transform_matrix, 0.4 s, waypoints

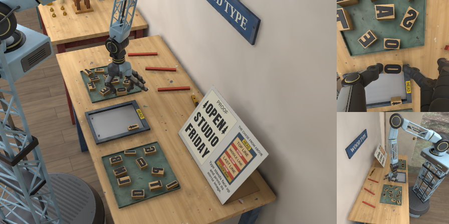R 489 -192 944, 2 -2 -100, 66 -75 3, 48, tips 0 -37 176, 30 116 164, 0 34 178, -30 119 162. Base. Camera -603 -1003 2139, 64 31 -71, 49 -87 5
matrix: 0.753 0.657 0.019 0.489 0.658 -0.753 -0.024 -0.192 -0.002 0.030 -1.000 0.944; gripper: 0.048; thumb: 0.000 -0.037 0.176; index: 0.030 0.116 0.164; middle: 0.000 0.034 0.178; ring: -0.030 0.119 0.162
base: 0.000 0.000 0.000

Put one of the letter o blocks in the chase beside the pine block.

matrix: 0.671 0.741 0.014 0.419 0.741 -0.671 -0.017 -0.271 -0.003 0.022 -1.000 0.945; gripper: 0.033; thumb: 0.000 -0.035 0.175; middle: 0.000 0.033 0.178; ring: -0.030 0.120 0.162
